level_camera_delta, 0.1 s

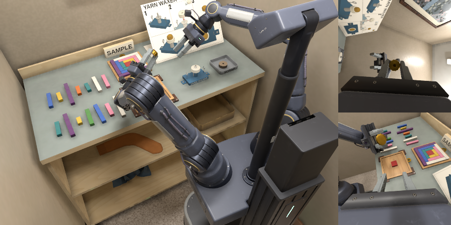R 6 696 1016, -70 66 -25, -27 8 96, 44. L -101 663 953, 50 -42 76, -42 -88 -22, 30. Camera 1742, -4 73 68, 100 5 0

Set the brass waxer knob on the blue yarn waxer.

R472472484496486512500 L500500500500500500490
